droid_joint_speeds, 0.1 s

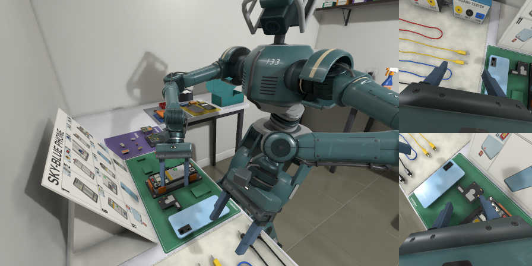R joints 79 14 -94 83 -107 45 13, 534 93 53, 30 53 -80, 87 -50 -1, 61. L joints 66 71 -75 114 -126 61 50, 513 327 83, 56 0 -83, 0 -100 0, 81. Torso joints 352. Base. Camera 696 536 454, -45 -77 -45, -86 51 -2

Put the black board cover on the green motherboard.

[-0.18, -0.44, 0.36, -1.16, 1.24, 0.34, -2.28, 0.44, 0.00, 0.00, 0.00, 0.00, 0.00, 0.00, 0.00, 0.26, 0.000, 0.000, 0.000, 0.00]
